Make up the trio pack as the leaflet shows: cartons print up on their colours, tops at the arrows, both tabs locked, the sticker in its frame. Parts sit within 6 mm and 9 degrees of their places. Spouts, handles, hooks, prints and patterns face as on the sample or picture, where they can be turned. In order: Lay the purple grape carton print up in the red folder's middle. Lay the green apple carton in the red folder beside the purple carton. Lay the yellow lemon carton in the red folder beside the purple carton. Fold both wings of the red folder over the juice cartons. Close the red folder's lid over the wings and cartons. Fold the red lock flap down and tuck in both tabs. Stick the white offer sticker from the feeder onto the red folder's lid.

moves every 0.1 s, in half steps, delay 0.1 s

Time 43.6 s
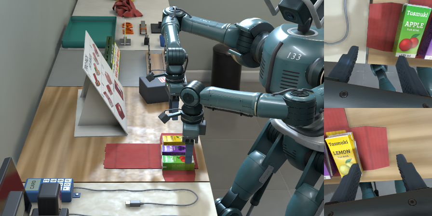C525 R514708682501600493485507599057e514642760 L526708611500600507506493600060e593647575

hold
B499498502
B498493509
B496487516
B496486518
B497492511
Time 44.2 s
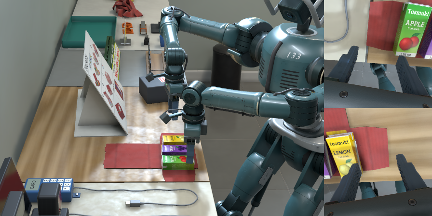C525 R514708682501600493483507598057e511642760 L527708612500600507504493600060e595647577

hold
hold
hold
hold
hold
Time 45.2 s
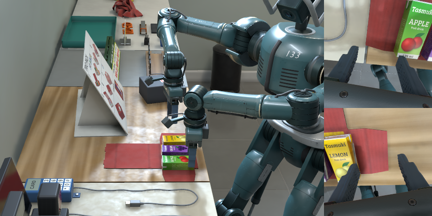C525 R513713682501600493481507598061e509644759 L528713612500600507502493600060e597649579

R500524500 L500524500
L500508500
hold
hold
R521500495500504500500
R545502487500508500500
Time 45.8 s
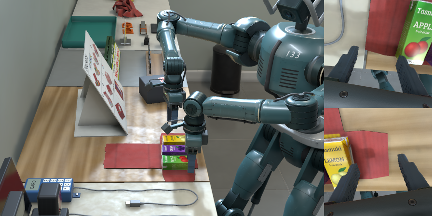C525 R514717682501600493482507598061e508646758 L528717612500600507502493600060e597652579

R569504476
R582506470499502498500
R574514466e485500439
R555524467e486502441
R527532475
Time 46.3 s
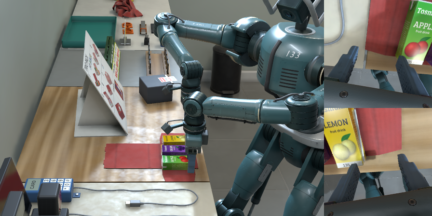C525 R531719675501600493485507599061e505646745 L528717612500600507502493600060e597651579

R503534488
R489526495
R486512498
R484502499
R486500498
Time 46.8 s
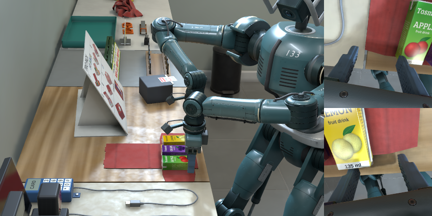C525 R532725672501600493485507599061e504648742 L528717612500600507502493600060e597651579

R492500499
hold
hold
R505500514 L499506498
R511500532 L499512498500502500500
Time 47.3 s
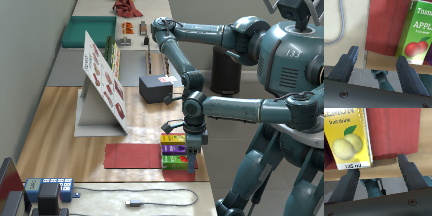C525 R530725672501600493485507599061e504649744 L528717612500600507502493600060e597651579

R507500554 L496522498500504500500
R493500565 L495528496500504500500
R464500546 L495532496499504498500
R439500518 L494532499500504500500
R426502497 L494528502500504500500
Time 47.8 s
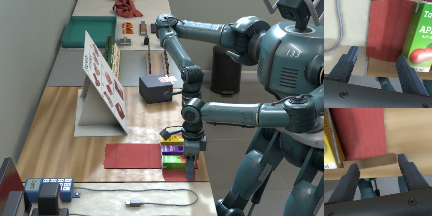C525 R528725684501600492485508599061e508649757 L527723611501600507505493600060e595654580

R427504489 L496520505
R447506485e495494484 L499512508
R467508485 L500508507
R484508485 L500508507
R496512488 L499508506
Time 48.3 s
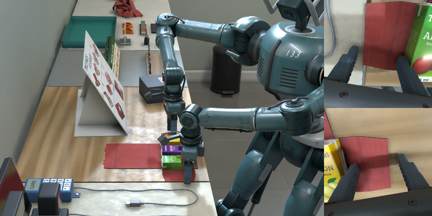C525 R512727681502600493485507599061e507648756 L527728613501600507507493600060e594657581

R501510492 L500506503
R500508497
R500508497
hold
hold
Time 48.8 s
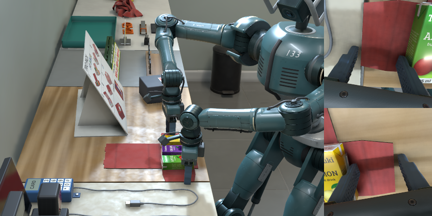C525 R512728680501600494485506599061e507649754 L527729613501600506507493600060e594657582

R502504489 L500504510
R501502482 L499502516
R501502484497500500500 L499502516
R501500492497500502500 L498502511502500503500
R500500493495500514500 L499500508503500515500
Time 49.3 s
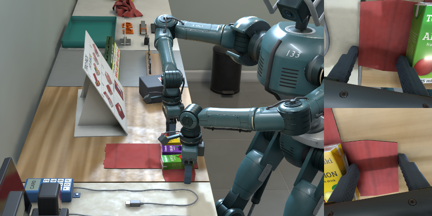C525 R512728679501600495485506599062e506649752 L527729614501600506506494600061e593657582

R500498493493500528500 L499498508505500526500
R500496493490502534500 L500498507505500534500
R501496492490502534500 L500496507506498535500
R501494492491506532500 L499494508505494534500
R501494492493512528500 L497494510506488528500
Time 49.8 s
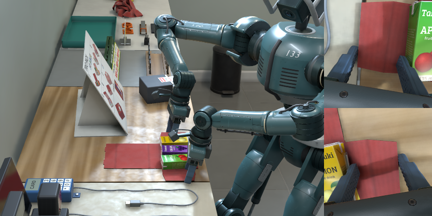C525 R512727679478597492486505599062e506648751 L527728615478597507506495600062e602658575

R497492492490520517500 L495492511507482517500
R497490492486524505500 L494490509512478506500
R497480492479516495500 L494482509519484506500
R500470490473504490500 L498472511526494508500
R501462487472498486500 L501460514527500510500
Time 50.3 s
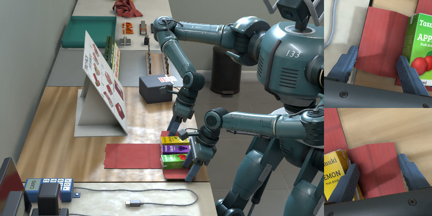C525 R511725678465593489501512599062e506650751 L525726615463593508491488599062e608659571

R501458484473494480500 L500456520527500510500
R502456476477490475500 L499454526522500513500
R502456469481488474500 L499456533518500514500
R502464459488486474500e500482493 L501464542511502515500
R502474459495486474500 L501474542504500512500e503496498
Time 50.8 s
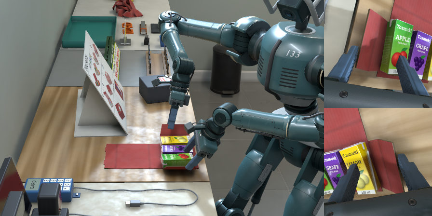C525 R511715674484594468499532595061e511648764 L525715619454585525492468594061e615659568

R501484472498492484500 L500484527502500509500e497490500
R502494489 Le502496499
hold
L500498500
R500502500
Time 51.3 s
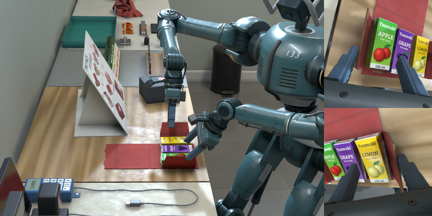C525 R512711668497594466498534594061e509645760 L525711625449581527495466594061e615658567

hold
R500500497499498498500 L500498503501500502531
R502494489491494492500 L500492517502498509500
R502490479484492485500 L500486534502498516500
R501490474480490483500 L500486544503496520500
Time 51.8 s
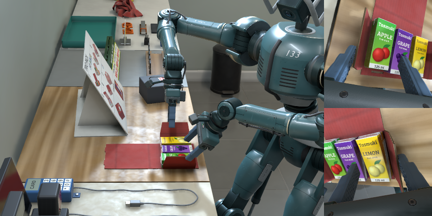C525 R512711667500593464497536593061e509645760 L525710626446580527495465594072e615659567

R501492474480490483500 L500488544504494522500
R500494473481494487500 L500494537503492520500
R500494473481496491500 L500496530501494514500
R503498473484498495500 L500502527498496511500
R503504473488498497500 L500506527496498508500
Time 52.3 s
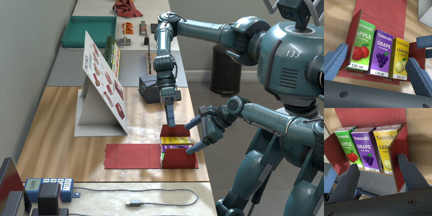C525 R512708660515584448496553585061e510649762 L525707636432569525496463593092e615665568

R503512473 L501512524495498504500
R502516476497500500500 L499518523493500500500
R501516482 L501524522486500498500
R502514489 L500528517480500497500
R501512494 L501528514478500497500
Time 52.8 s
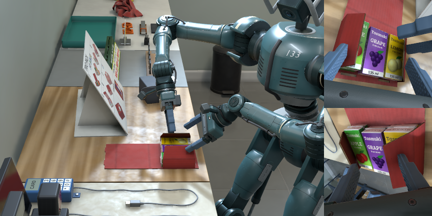C525 R512711655516581444496557582061e508651758 L525710642428567518496470595092e610669572

R501512494 L499528513476500498500
L499530508476500498500
L499528506475500496500
L500524503478500497500
L501520502483500497500
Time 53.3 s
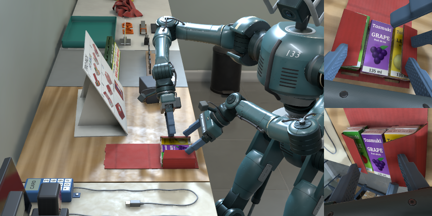C525 R512712654516581444496557582061e508651757 L525716645429570503496492600092e601669578

L500514500
hold
hold
L502508496
hold
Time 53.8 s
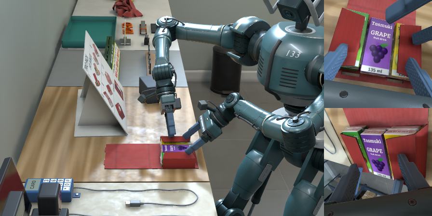C525 R513713653516581444496558582061e508651757 L525718646429570498496499600092e598669581

hold
R495488506502502499531 L500510497498500497500
R488476511505506496500 L499512498
R474474509511516492500 L499514498
R460480502519528486500 L500514497
